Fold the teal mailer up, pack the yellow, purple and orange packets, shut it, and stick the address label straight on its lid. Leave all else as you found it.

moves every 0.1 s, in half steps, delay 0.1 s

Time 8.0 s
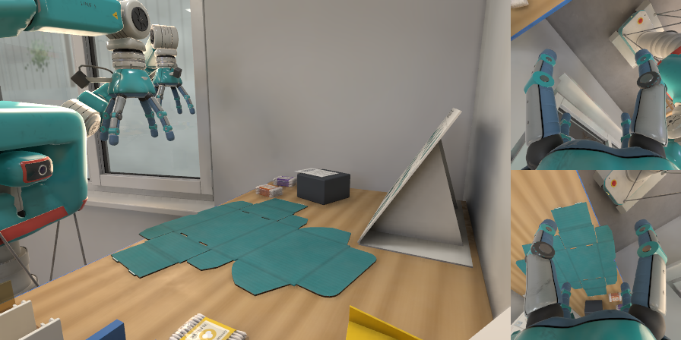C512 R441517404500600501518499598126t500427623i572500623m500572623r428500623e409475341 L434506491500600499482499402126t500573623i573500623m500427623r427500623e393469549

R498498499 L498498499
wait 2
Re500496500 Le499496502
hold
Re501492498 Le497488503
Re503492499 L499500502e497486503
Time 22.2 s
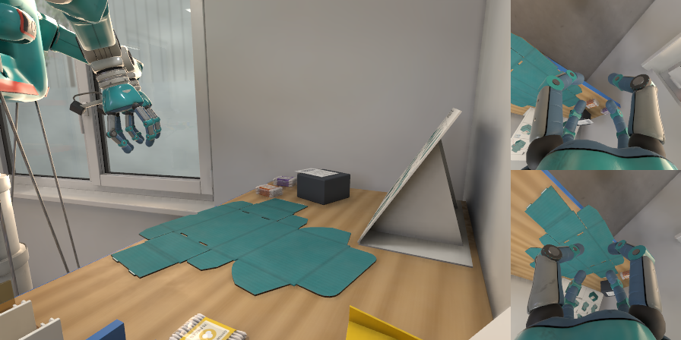C512 R437522421526596508545481587049t500469623i532500623m500532623r469500623e441458346 L421523473526596508415519548050t500532623i531500623m500468623r469500623e385468536

B503522552
B502524538
B502526530
B502527522
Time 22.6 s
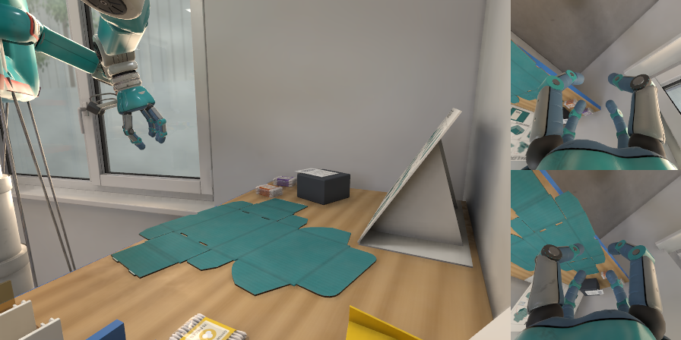C512 R438523435524596512530481593049t500469623i532500623m500532623r469500623e454458363 L414523485524596512408519535050t500532623i531500623m500468623r469500623e367468541

hold
L501496498 B508529499
B522529495
R502500501 B537528479
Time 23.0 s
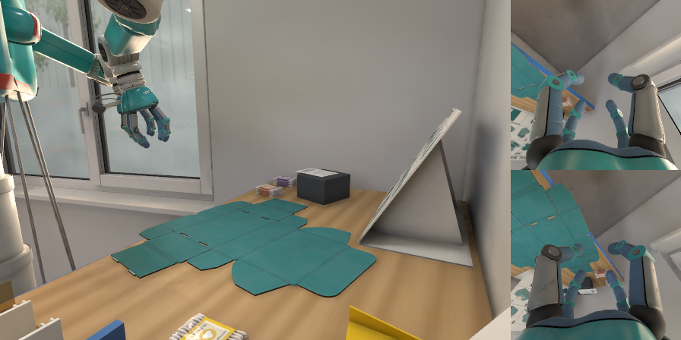C512 R438522440524596514526480595049t500469623i532500623m500532623r469500623e459458370 L412523488524596513407519530050t500532623i531500623m500468623r469500623e362468543

L511504506 B547527469
L508502501 B553525463
B553524459
R493494496 B547522460
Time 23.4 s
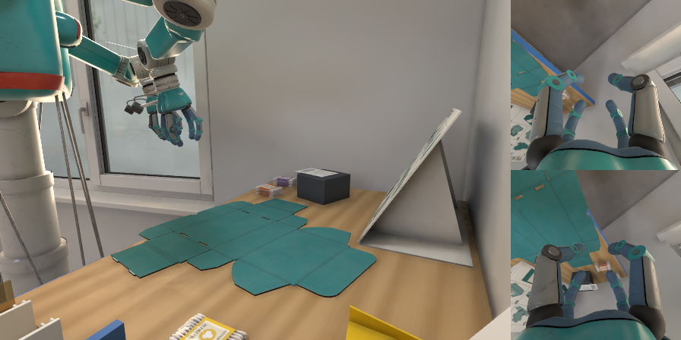C512 R458523449524596513527481594049t500469623i532500623m500532623r469500623e475458378 L433523498524596513407519531050t500532623i531500623m500468623r469500623e379468552

B535521463
B520521467
B508521468
B502520469
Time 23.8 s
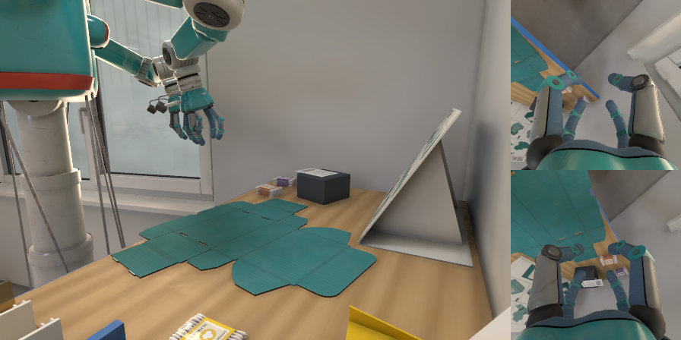C512 R469523450524596511532481593049t500469623i532500623m500532623r469500623e486458381 L446524500524596511409519536050t500532623i531500623m500468623r469500623e397468558

B500518472
B500517466
B501516456
B501515446
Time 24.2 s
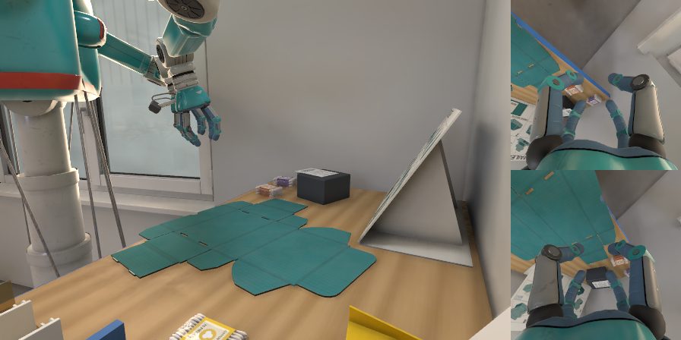C512 R469523441526596509541481589049t500469623i532500623m500532623r469500623e479458371 L451523493526596509413519545050t500532623i531500623m500468623r469500623e408468556

L499496497 B500513439
R498498499500502500500 B500511434
L501498498 B501509430
R501498498 B502507426
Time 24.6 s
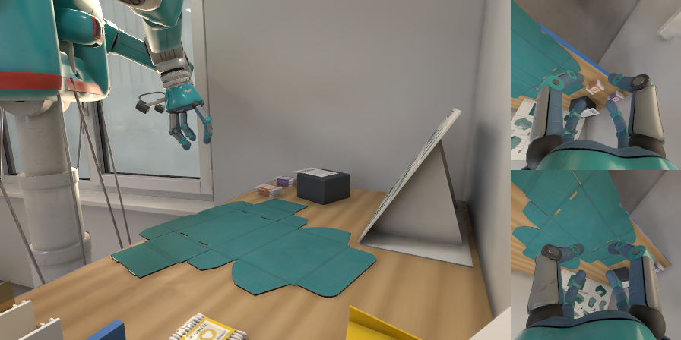C512 R466523424527596504558481579049t500469623i532500623m500532623r469500623e464458354 L459523479527596504423519561050t500532623i531500623m500468623r469500623e428468549

B502505421
B502503422
B502500426
B503497429
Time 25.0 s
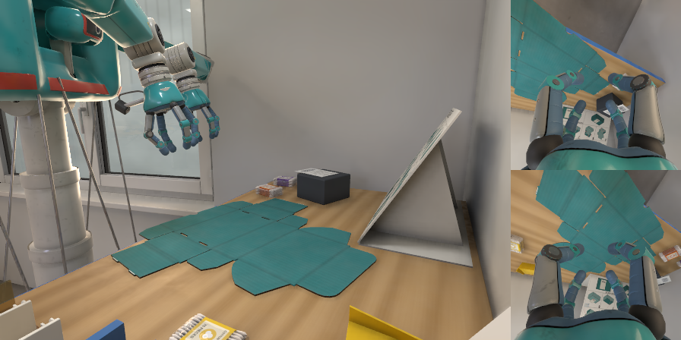C512 R460523405527596498574481564049t500469623i532500623m500532623r469500623e443458337 L465523460527596498438519576050t500532623i531500623m500468623r469500623e450468536

B503495434
B503494441
B502491452
B501489464
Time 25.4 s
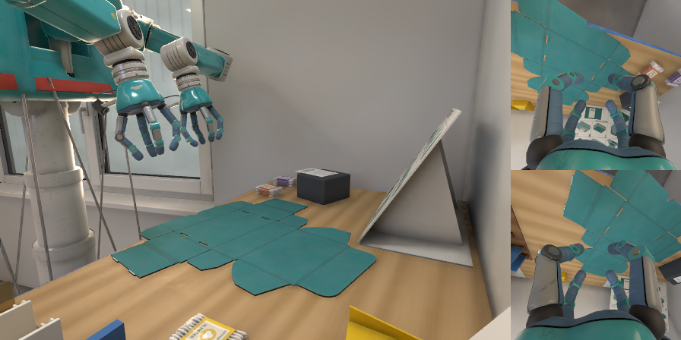C512 R453523391526596493585481550049t500469623i532500623m500532623r469500623e422458327 L468523444526596493453519586050t500532623i531500623m500468623r469500623e468468520

B501488475
B500487485
R499496502 L499498502
L496496505
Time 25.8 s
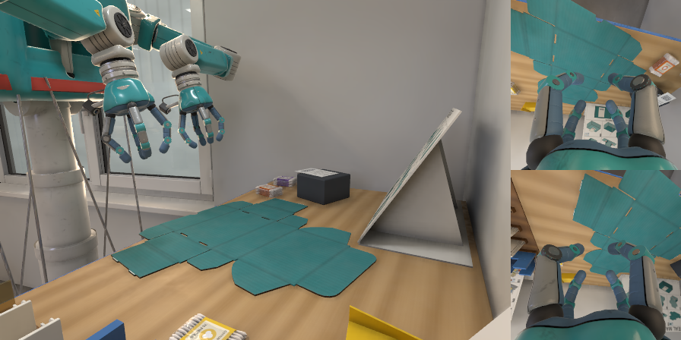C512 R451523386526596491588481544049t500469623i532500623m500532623r469500623e414458324 L469523438526596491459519589050t500532623i531500623m500468623r469500623e475468513

hold
hold
hold
R506508489500510500500 L524498510500504500500 B500500500
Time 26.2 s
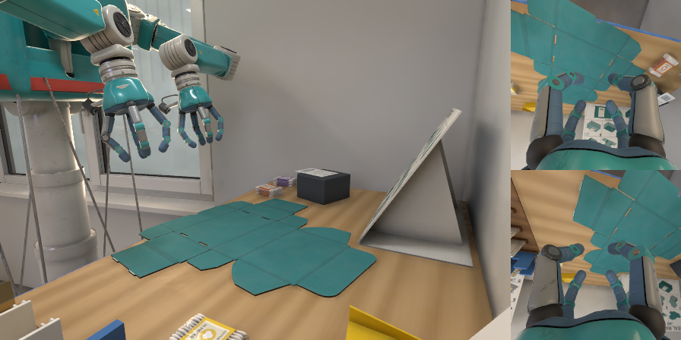C512 R451522386526596491588481544049t500469623i532500623m500532623r469500623e414458324 L469523438526596491459519589050t500532623i531500623m500468623r469500623e475468513

R515520475498522499500 L554498520500508500500
R529540459499540497500 L592502529500514500500
R540556450499550497500 L619506534501520498500
R544568449499546497500 L626510532499522497500
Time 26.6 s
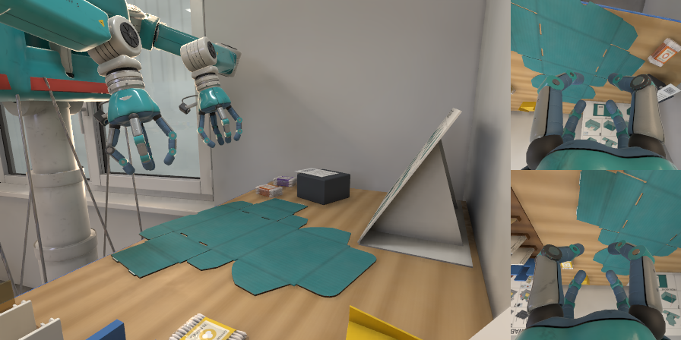C512 R455529380524596485595480525049t500469623i532500623m500532623r469500623e412461324 L484524443525596490466519592050t500532623i531500623m500468623r469500623e475465519

R543572453499534497500 L620514525498522499500
R539576458501518498500 L610520518498524499500
R535576463501506498500 L602522509499524497500
R526562473e501522515 L592528503499522497500
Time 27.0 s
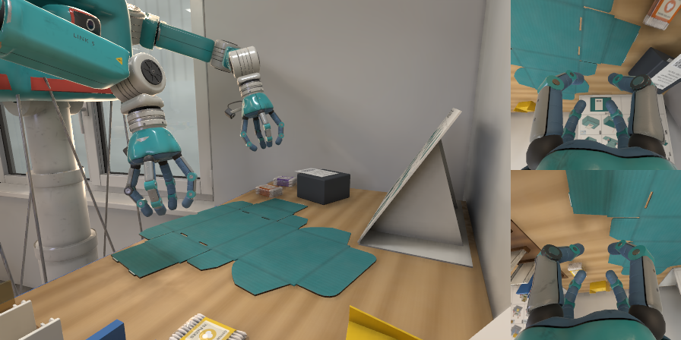C512 R465545370521596480598480504050t500469623i532500623m500532623r469500623e410470327 L509528448523596484482520596050t500532623i531500623m500468623r469500623e476461524

R518540485 L585530499499522497500
R508516494 L574536493497522495500
R501504498 L565542488496518492500
L552562477490510486500
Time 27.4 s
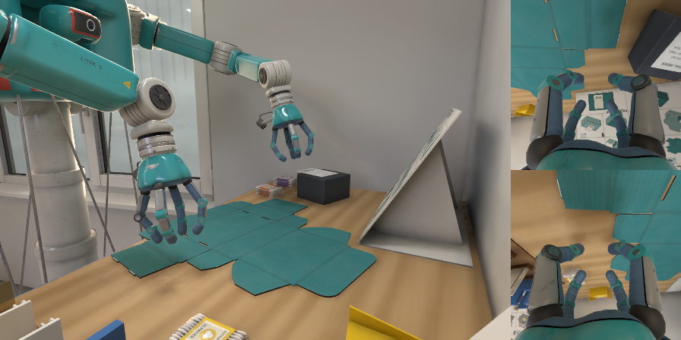C512 R468553366521596480598479504050t500469623i532500623m500532623r469500623e411473329 L527536447522595479498522598050t500532623i531500623m500468623r469500623e476464517

L542578468485504482500
L527572471486500485500
L514550477489500488500
L502524488
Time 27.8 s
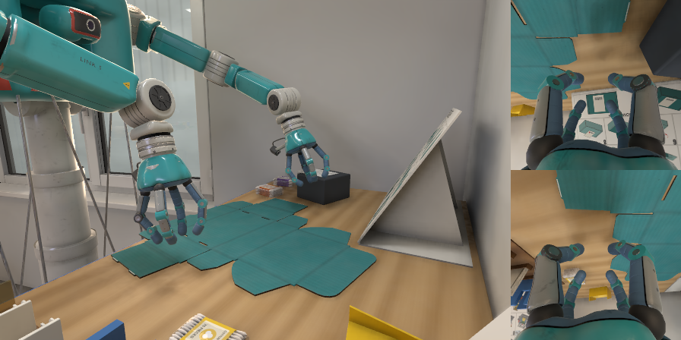C512 R468554366521596480598479504050t500469623i532500623m500532623r469500623e411474329 L535551441531590470503531595050t500532623i531500623m500468623r469500623e473474506

L499506496
hold
hold
R497514501 L497512501
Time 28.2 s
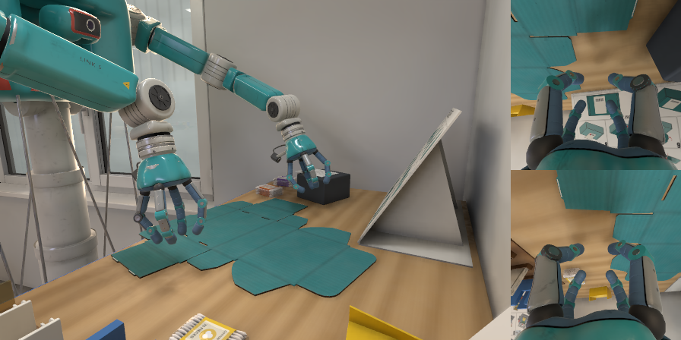C512 R468553366521596480598479504050t500469623i532500623m500532623r469500623e411474329 L536553439532589468504532595050t500532623i531500623m500468623r469500623e472476503

R496532501 L497532503
R491552501 L492550504
R491560501 L494558504
R491554503 L494552506
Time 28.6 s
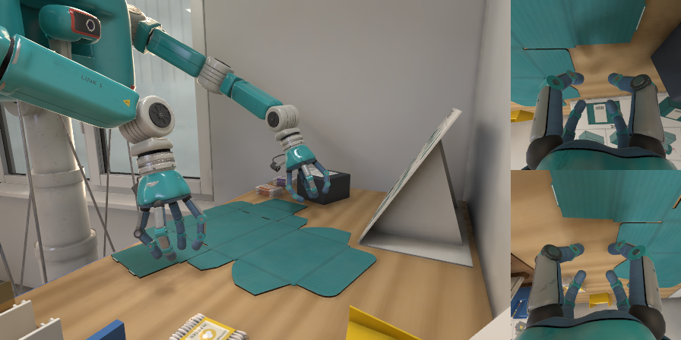C512 R467562366521596480598480504050t500469623i532500623m500532623r469500623e410477331 L535562440532589468504532595050t500532623i531500623m500468623r469500623e469479500

R495538503 L494540506
R497520503 L497522503
R497508503 L496508501
R494504500 L493504502
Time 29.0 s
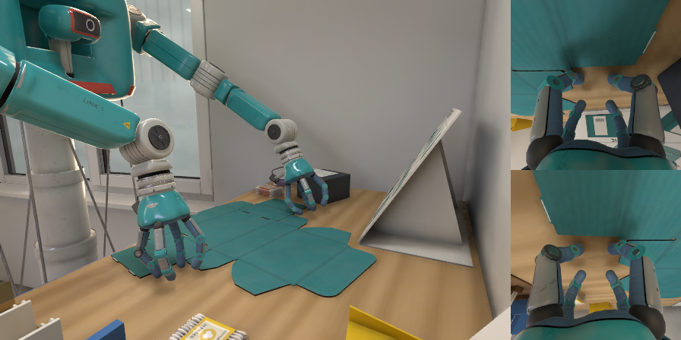C512 R466569367521596480598479504049t500469623i531500623m500532623r469500623e409482335 L534569441532589468504532595049t500531623i531500623m500468623r469500623e465483492

R492504499500498500500t500498501 L487504502500498500500t500501501
R485504495 L476504503502496501500i502500500
R475504492500496500500 L465504503503496503500i503500501e507498536
R468504487500494500500t500495501i502500501 L456504504503494505500t500503501i504500501e508496540
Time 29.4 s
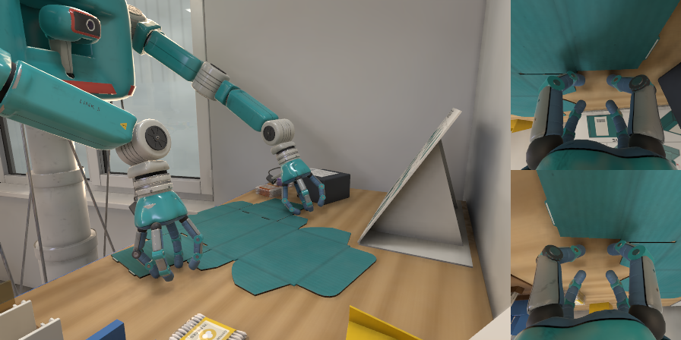C512 R465569367522596480598479505047t500471622i531500623m500532623r469500623e408482334 L532569441533589470502531595047t500529622i529500622m500468623r469500623e466484496

R465504486499494502500 L448504504503492505500t500504501i505500501e504498544
R462504481499494502500t500494501 L440506503503492505500t500504501i505500501
R461504478498492499500t500494502i503500501 L437506500504492506500t500505501i506500501
R458504473498490499500t500494502 L435506497504490508500i506500501
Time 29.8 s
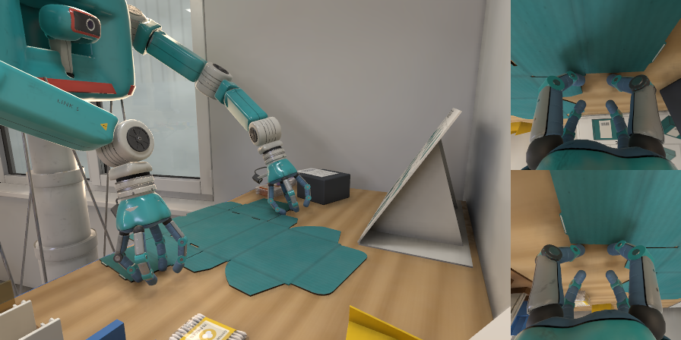C512 R458569364522596482597479510048t500470622i531500623m500532623r469500623e404482329 L522569441532591473497529596048t500530623i529500623m500468623r469500623e467483504

R459504471499490502500t500494502e477488469 L434506495504490508500
R460504470499490502500 L434508495504490508500t500505502i506500502
R461504470500492500500t500493502 L434508495504490508500
R461506472500492500500i502500501 L434508495504490508500
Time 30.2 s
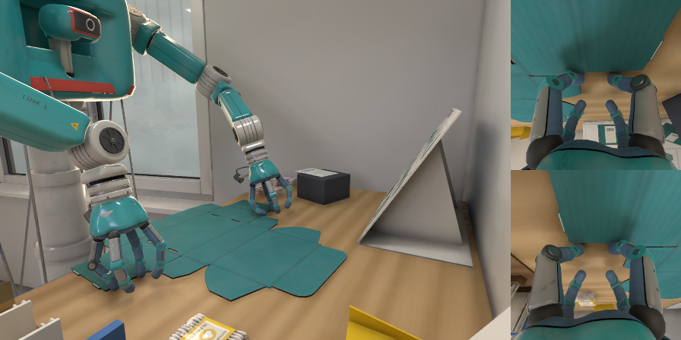C512 R451569358524596483596479517049t500470623i532500623m500532623r469500623e399479322 L510569440530593478489526596049t500531623i531500623m500468623r469500623e466484508

R463506473499492502500 L436508495504490508500t500505501i506500501
R467506474497492501500t500493502 L442508496504492508500
R470506477498492499500t500493501 L449508496503492505500t500505501
R473506480500494500500t500493501 L454508497501492504500t500505501i506500501
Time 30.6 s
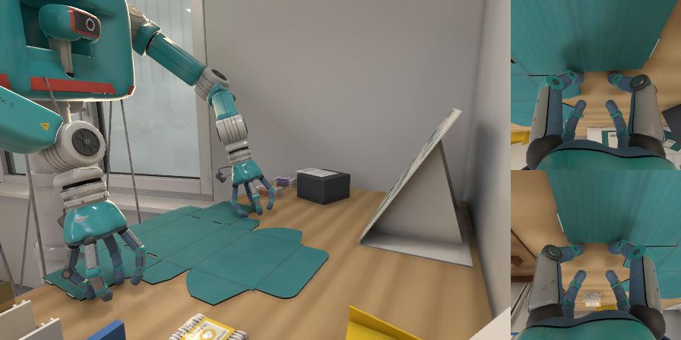C512 R445569354525596484595479523049t500469623i532500623m500532623r469500623e394477317 L498569439527595483482522596050t500532623i531500623m500468623r469500623e465486510

R476506484499496502500 L461508497501494504500
R481506487 L471508499i506500501
R486506491498498499500t500493501i501500500 L479508499501498503500
Rt500493502
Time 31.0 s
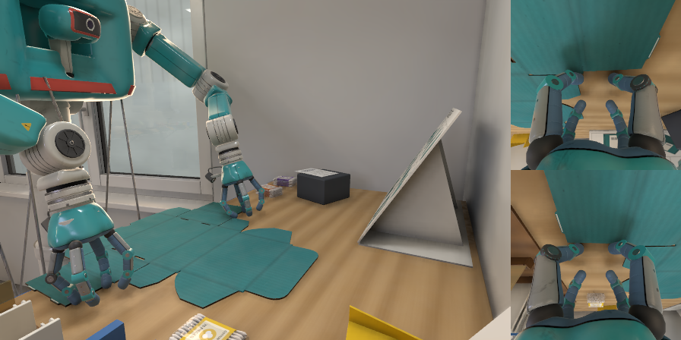C512 R442569351525596485594479526050t500468623i532500623m500532623r469500623e391476314 L493569438526595485479521596050t500532623i532500623m500468623r469500623e463488510

hold
R493506496499500502500
R495506496 L493508502
Ri501500501
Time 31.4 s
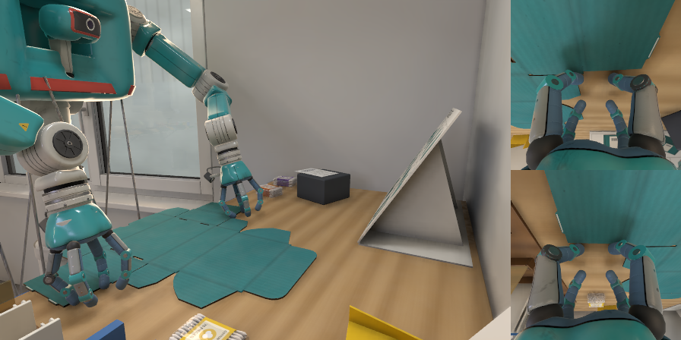C512 R441569351525596485594479526049t500469623i532500623m500532623r469500623e390476314 L492569438525596485479520596050t500532623i532500623m500468623r469500623e463488510

Li506500502
R500504500 L496506507
R504498506t500491502 L500504513e503496509
R508478507 L505490516500498500500
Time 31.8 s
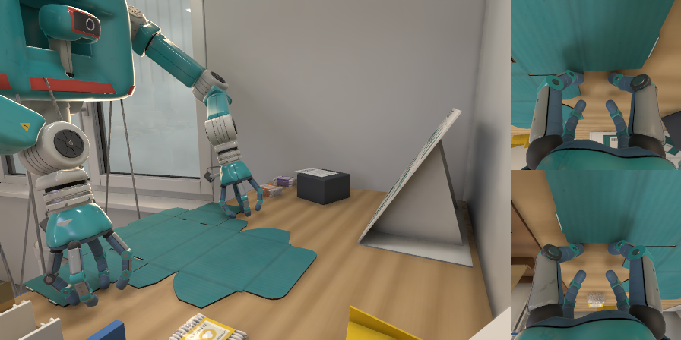C512 R442569351525596485594480526050t500468623i532500623m500532623r469500623e391476314 L492569438525596485479521595050t500532623i532500623m500468623r469500623e463488510

R511454506501496498500t500490501i504500500m500503500r496500500 L509474518t500507501i508500501m500497500r497500500
R513430498508476496500t500498499i503500499e499442470 L498460506501498503500t500502500
R511420491516456497500i504500499m500506500r494500500 L480458497504500508500t500501499i502500499m500495500r495500500
R514424484520444496500i504500500m500505500 L443470487507500511500t500501499m500495500r495500500
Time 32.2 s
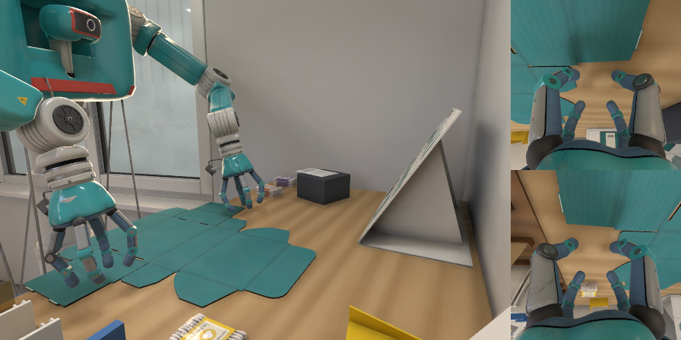C512 R444559352527596492590478537061t500460624i535500623m500534623r466500623e391470311 L492564440524596486477519595058t500537624i539500624m500466623r466500623e465485513

R516434482522440497500t500499499i506500500m500506500r494500500 L415486484508500513500i500500499m500495500r495500500
R518444483521442494500t500497499i506500500m500506500r495500500 L400496483508500513500t500504500i503500500m500494500r494500500
R518454483520444492500i504500500m500504500e504428489 L402498484508500513500t500504500i503500500
R516464484516450484500t500499500e501444492 L406504483509500516500
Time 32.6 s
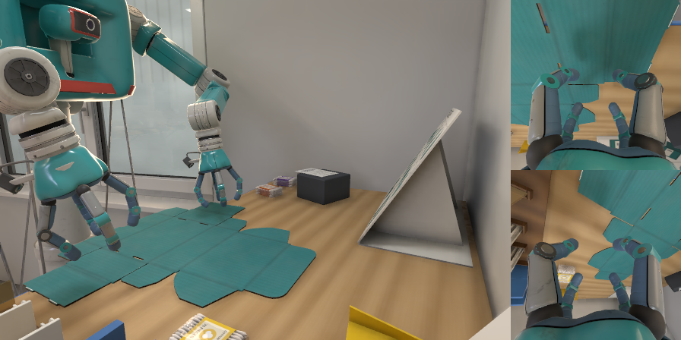C512 R448546349528594518567467566069t500459623i541500623m500540623r460500623e389452304 L474561437514599492476512596066t500540623i540500624m500460623r460500623e465486511

R516470484515458475500 L413512482509500516500
R511476487511460472500 L425518483508500513500e484520467
R510476489512462470500e448528485 L449520487507500511500e486512472
R509478491512462470500e431560485 L470522494506500508500
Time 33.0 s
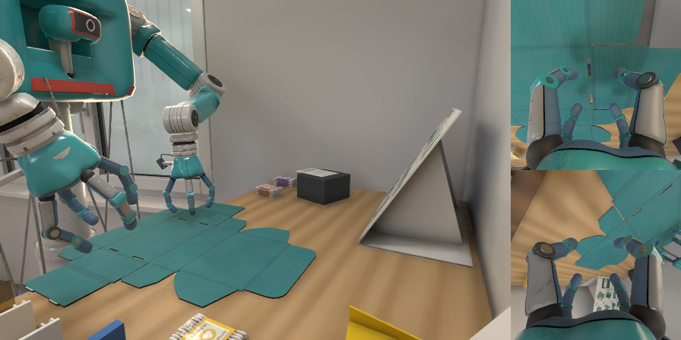C512 R452539346534586537536451579070t500458623i542500623m500542623r459500623e386445302 L457564433504600498475503597070t500542623i541500624m500458623r458500623e461491505

R510482489513460468500e427578492 L482524496504500506500
R513480485514456465500e440584503 L490526499
R511482485515452461500e456582513 L497524501
R514482484516450459500 L500518500
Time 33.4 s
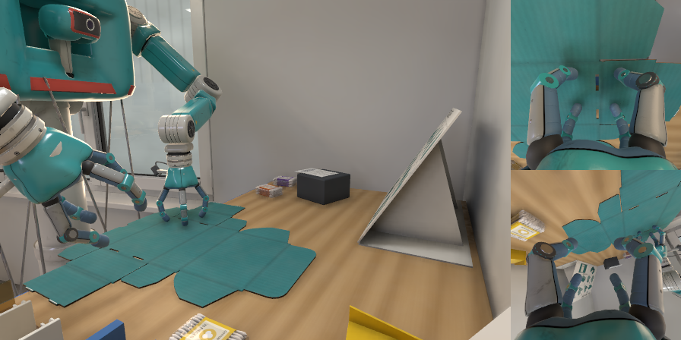C512 R454536344539573557499439579070t500458623i542500623m500542623r459500623e373459300 L454570432500600500475500597070t500542623i541500623m500459623r458500623e459493501

R513488485513456462500 L499516502i501500500m500499500
R512494489510468472500 L499516502
R508498494506480483500
R505498497503490492500 L499516502i501500501
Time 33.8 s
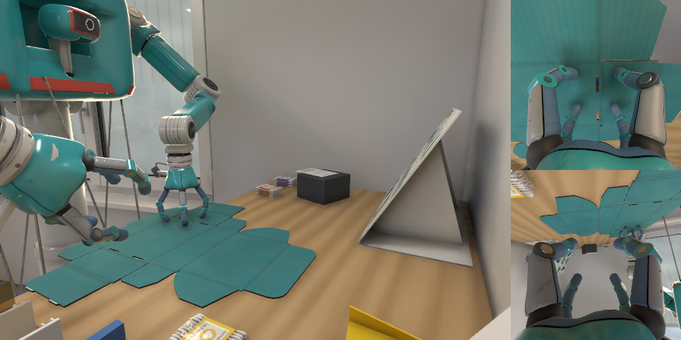C512 R456533341536558573464437568070t500458623i542500623m500542623r459500623e371472305 L454570432500600500475500597070t500542623i542500622m500459623r458500623e458494501

hold
hold
Li501500502m500498501
hold
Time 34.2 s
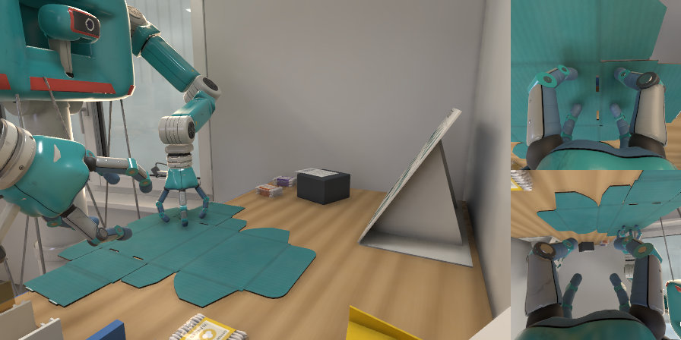C512 R456533341535557574460437567070t500458623i542500623m500542623r459500623e372473306 L454570432500600500475500597070t500542623i542500622m500459623r458500623e458494501

hold
R503500499 Lr499500500
R503500497
Li502500502r499500501
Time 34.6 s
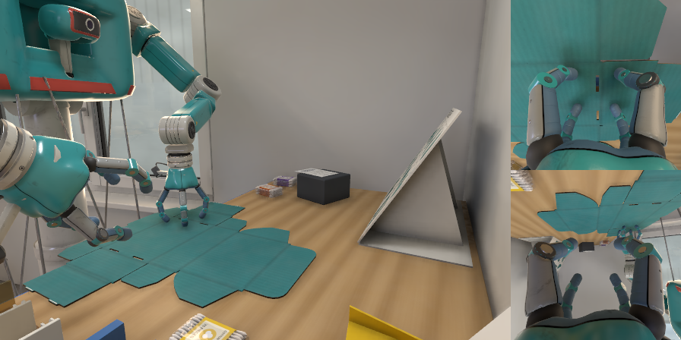C512 R457534341535557574461437567070t500458623i542500623m500542623r459500623e372473306 L454570432500600500475500597070t500542623i542500622m500459623r458500623e458494501

hold
Lm500497501
Li502500502
L499516502497500495500
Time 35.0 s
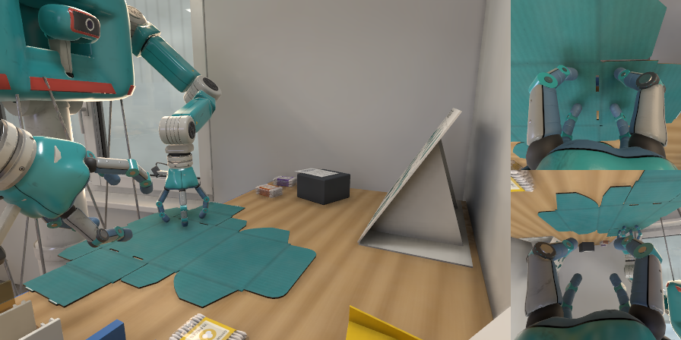C512 R457534341535557574461437567070t500458623i542500623m500542623r459500623e373474306 L454570432500600500475500597070t500542623i542500623m500459623r458500623e458494501

L499516502495500490500
L497514503490500480500m500497501
L494512504483500469500i503500502
L494512504477498461500
